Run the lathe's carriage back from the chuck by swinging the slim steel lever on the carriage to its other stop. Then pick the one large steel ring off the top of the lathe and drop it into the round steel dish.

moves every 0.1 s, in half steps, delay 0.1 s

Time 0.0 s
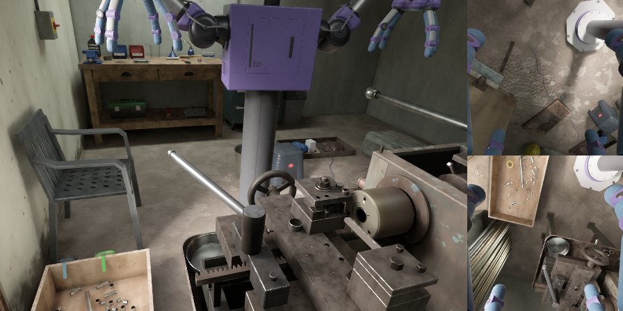C525 R438520453500600500597500477196t500390679i609500679m500609679r391500679 L636520508500600500402500482195t500610679i610500679m500390679r390500679

hold
R505506485497494492500
R512514464492488484500
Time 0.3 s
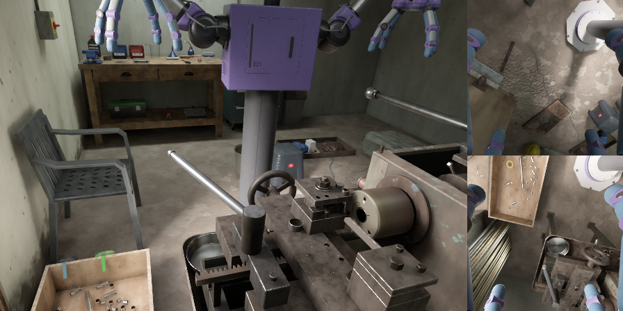C525 R439520453501600500597499478196t500390679i609500679m500609679r391500679 L636520508500600500402500482195t500610679i610500679m500390679r390500679

R519522438484480472500
R526528414478474462500
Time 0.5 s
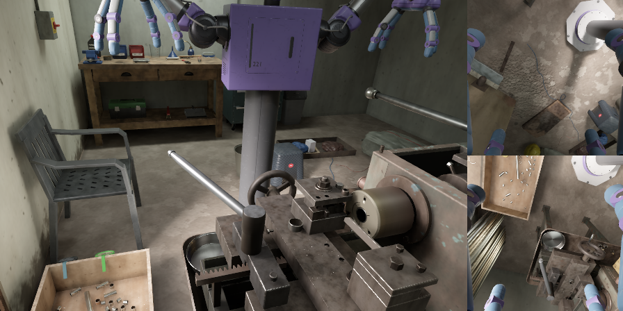C525 R441522448508600496598491484196t500390679i609500679m500609679r391500679 L636520508500600500402500482195t500610679i610500679m500390679r390500679

R529532401472474456500
R527530394467478452500
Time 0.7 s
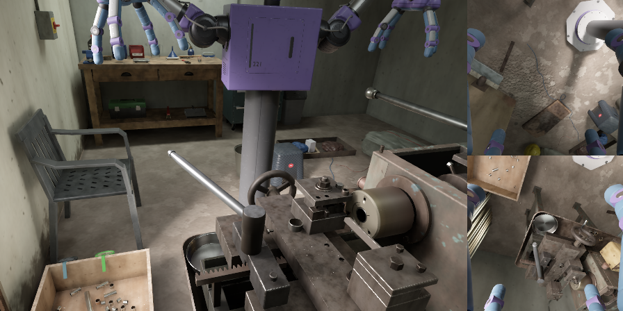C525 R444525438524597490597476495196t500390679i609500679m500609679r391500679 L636520508500600500402500482195t500610679i610500679m500390679r390500679

R524526394462482453500
R520526394459486455500
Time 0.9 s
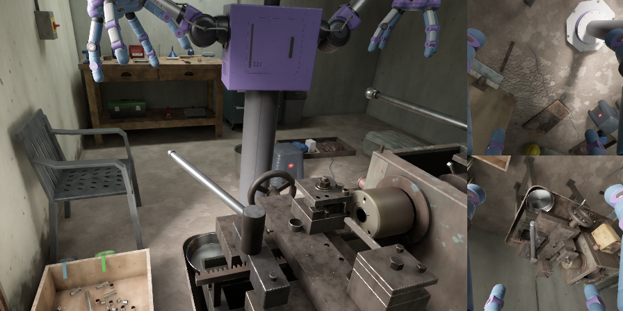C525 R447528426541589481591459507196t500390679i609500679m500609679r391500679 L636520508500600500402500482195t500610679i610500679m500390679r390500679

R516524396457494456500
R511520403457500459500
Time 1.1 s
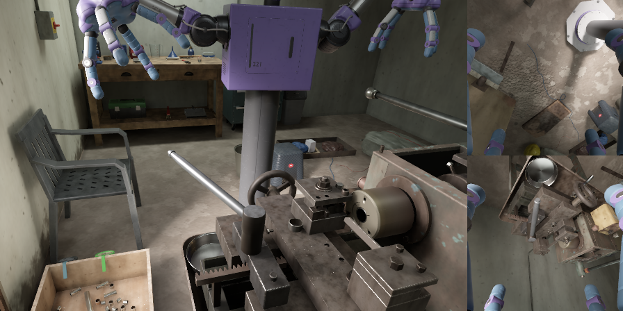C525 R450530415556578471583447518196t500390679i609500679m500609679r391500679 L636520508500600500402500482195t500610679i610500679m500390679r390500679

R506518410456504462500
R505518416457508463500
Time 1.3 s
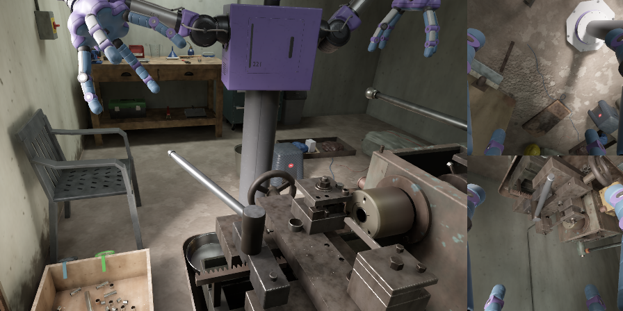C525 R451532405566564461575439527196t500390679i609500679m500609679r391500679 L636520508500600500402500482195t500610679i610500679m500390679r390500679

R502516422459512467500
R503514434464514473500
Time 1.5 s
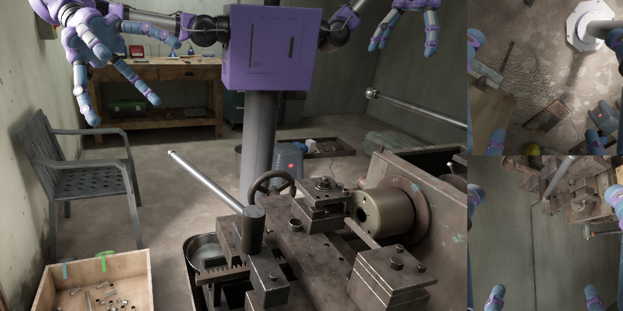C525 R451533396572548450567434534196t500390679i610500679m500609679r391500679 L636520508500600500402500482195t500610679i610500679m500390679r390500679

R505512445468514476500
R505512452470518476500
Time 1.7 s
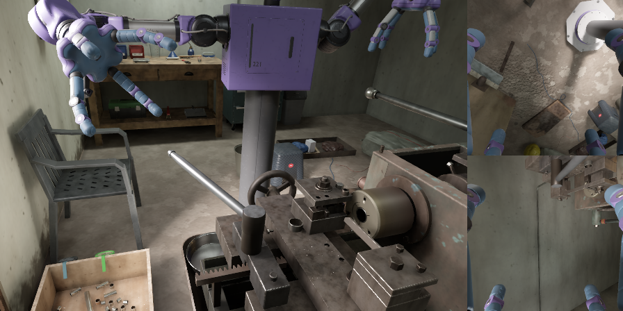C525 R452534390574535442563433540196t500390679i610500679m500609679r391500679 L636520508500600500402500482195t500610679i610500679m500390679r390500679

R502512456470522476500
R503510457470524476500
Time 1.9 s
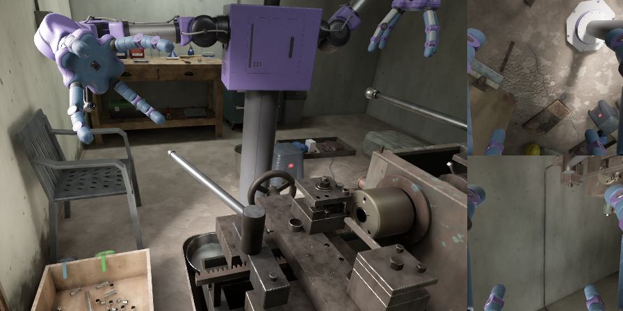C525 R452535384572522435559432543196t500390679i610500679m500609679r391500679 L636520508500600500402500482195t500610679i610500679m500390679r390500679

R503510457469530477500
R503508460469538475500
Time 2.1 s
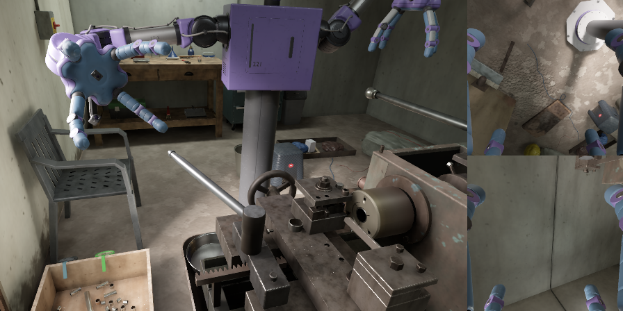C525 R452536380568508427558432545196t500390679i610500679m500609679r390500679 L636520508500600500402500482195t500610679i610500679m500390679r390500679

R502508466472542475500
R500508471479546478500
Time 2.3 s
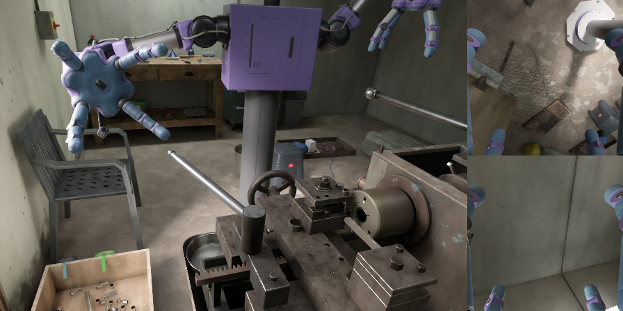C525 R452536376557494418558432545196t500390679i610500679m500609679r390500679 L636520508500600500402500482195t500610679i610500679m500390679r390500679

R501506476485550481500
R502504484494550483500
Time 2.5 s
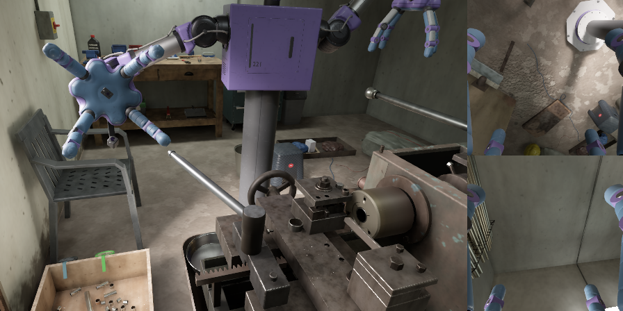C525 R451537372541485410560430539196t500390679i610500679m500609679r390500679 L636520508500600500402500482195t500610679i610500679m500390679r390500679

R502502489500548486500
R503502493507548488500
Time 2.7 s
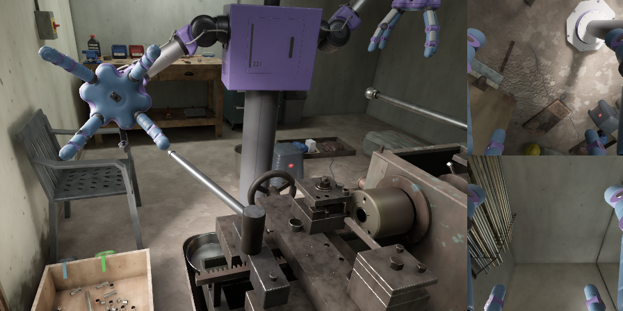C525 R450537370524482405562428530196t500390679i610500679m500609679r390500679 L636520508500600500402500482195t500610679i610500679m500390679r390500679

R508500497515546493500
R513498501521542496500
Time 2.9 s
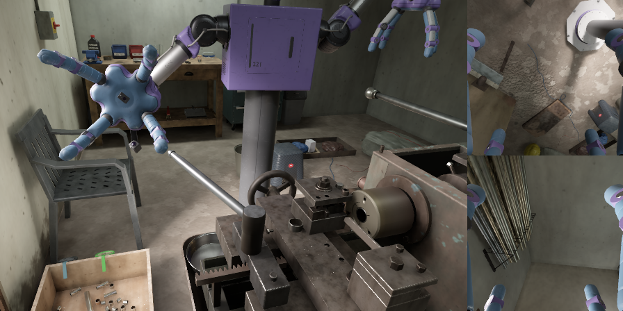C525 R450538370507484401564425516196t500390679i610500679m500610679r390500679 L636520508500600500402500482195t500610679i610500679m500390679r390500679

R517496504529536498500
R523496506534530502500
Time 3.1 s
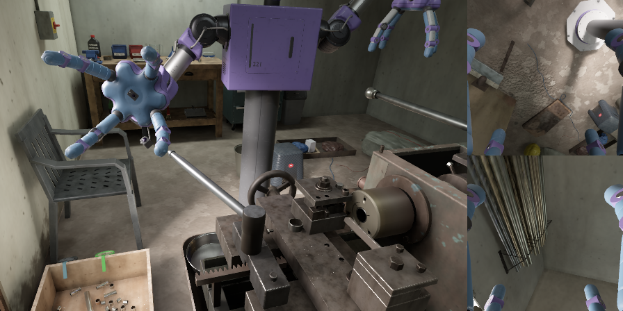C525 R450538370492493401564423500196t500390679i610500679m500610679r390500679 L636520508500600500402500482195t500610679i610500679m500390679r390500679

R530498509538526504500
R535502510545520507500
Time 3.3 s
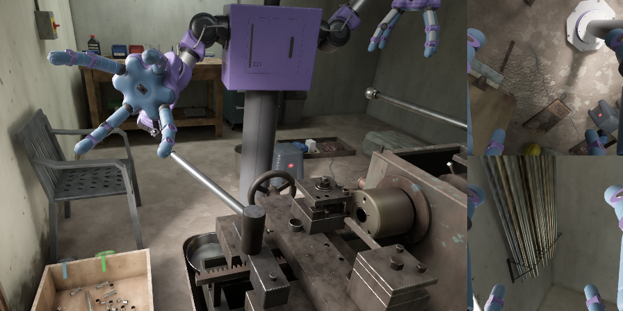C525 R453538371482506402564425484196t500390679i610500679m500610679r390500679 L636520508500600500402500482195t500610679i610500679m500390679r390500679

R541506512549516509500
R546510516553512511500
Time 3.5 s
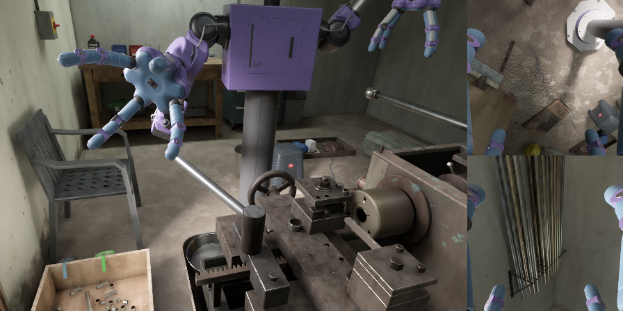C525 R456540372476522405565431468196t500390679i610500679m500610679r390500679 L636520508500600500402500482195t500610679i610500679m500390679r390500679

R550516518556508514500
R552520521560504516500
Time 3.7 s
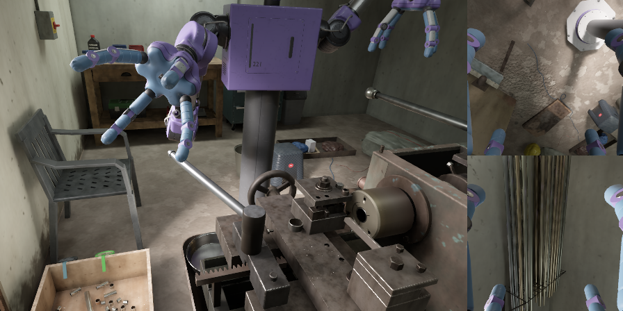C525 R461542374471538412566442453196t500390679i610500679m500610679r390500679 L636520508500600500402501482195t500610679i610500679m500390679r390500679

R552522526562502519500
R552516528560500523500
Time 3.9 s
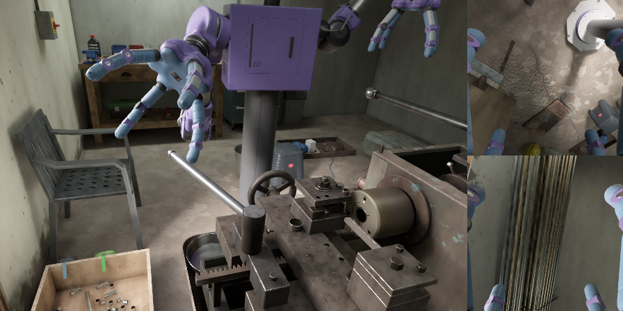C525 R466545377468554423569458442196t500390679i610500679m500610679r390500679 L636520508500600500402501482195t500610679i610500679m500390679r390500679

R551510531558500524500
R547506532555500526500
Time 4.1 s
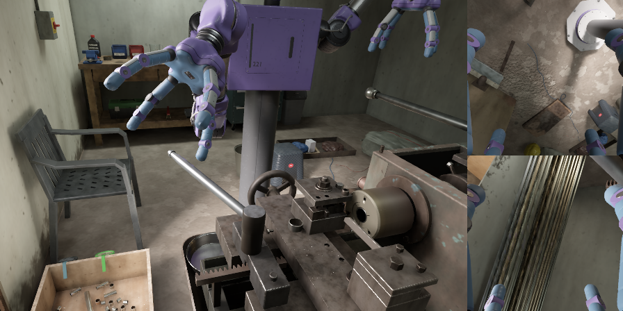C525 R471548380463567435573477435196t500390679i610500679m500610679r390500679 L636520508500600500402501482195t500610679i610500679m500390679r390500679

R540502529552498528500
R527504523543498527500
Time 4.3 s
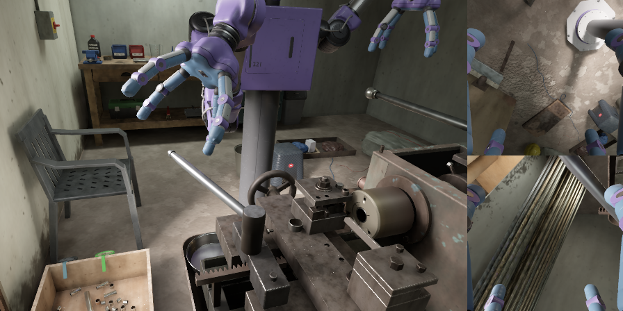C525 R476549384456574449574498433196t500390679i610500679m500610679r390500679 L636520508500600500402500482195t500610679i610500679m500390679r390500679

R504514507527498516500
R491522494512500507500
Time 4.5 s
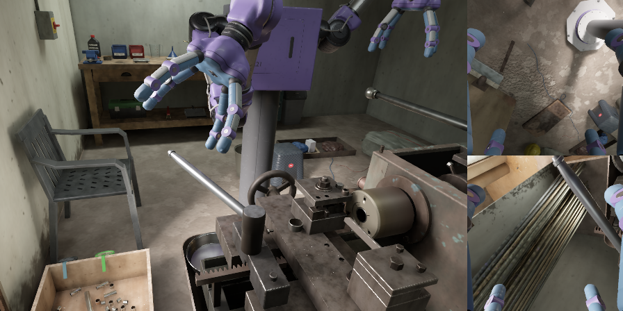C525 R478550387450577459575514435196t500390679i610500679m500610679r390500679 L637520508500600500402500482195t500610679i610500679m500390679r390500679

hold
R497504499
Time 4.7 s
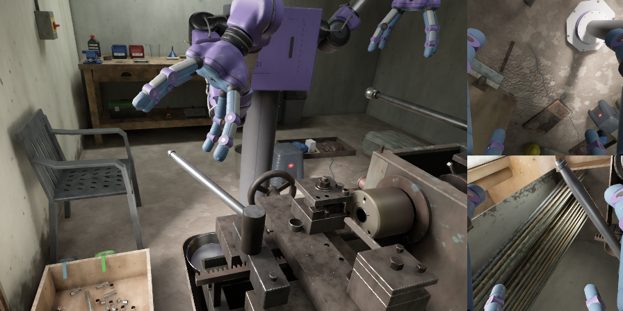C525 R476552386449577462574517435196t500390679i610500679m500610679r390500679 L636520508500600500402500482195t500610679i610500679m500390679r390500679

R498498501500500500500
hold
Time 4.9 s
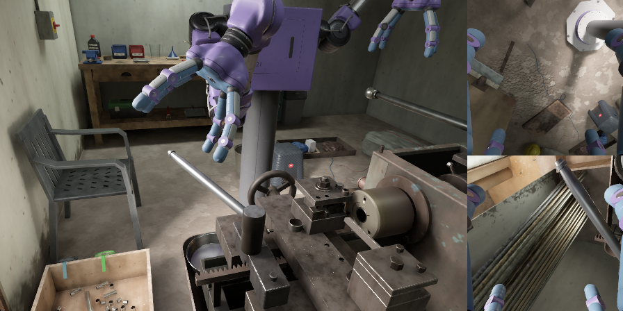C525 R476552386449577462574517435196t500390679i610500679m500610679r390500679 L636520508500600500402500482195t500610679i610500679m500390679r390500679

R502500499
R498508497
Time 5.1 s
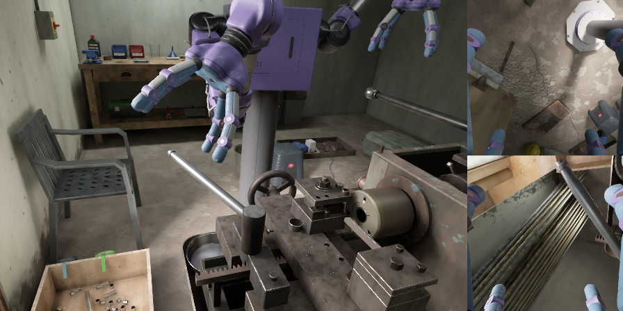C525 R476552386449577462574517435196t500390679i610500679m500610679r390500679 L636520508500600500402500482195t500610679i610500679m500390679r390500679

R485524488
R476538482
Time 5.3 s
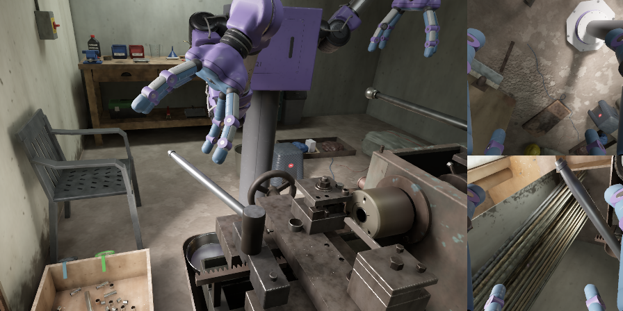C525 R476553385449577462574517435196t500390679i610500679m500610679r390500679 L636520508500600500402500482195t500610679i610500679m500390679r390500679

R475536480
R477526484500498500500
